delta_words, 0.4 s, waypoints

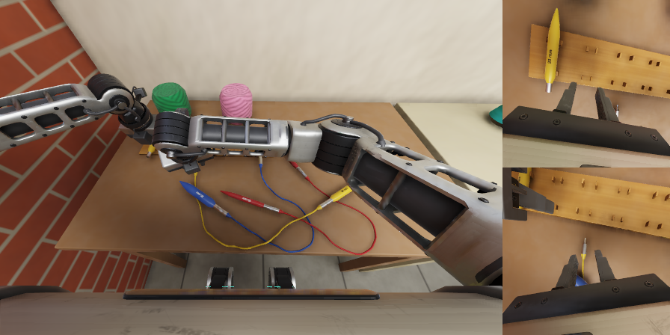R -166 391 295, -16 91 38, 92 0 39, 32. L -272 391 375, 6 96 26, 100 -4 -7, 36. Base. Head 0 54. Camera 450, 0 81 59, 100 0 0

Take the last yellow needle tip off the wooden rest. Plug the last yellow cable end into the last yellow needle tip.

R left 40 down 13 away 5 tipaway 1 ccw 4 L left 71 down 4 away 59 ccw 2 tipleft 2 B500500500
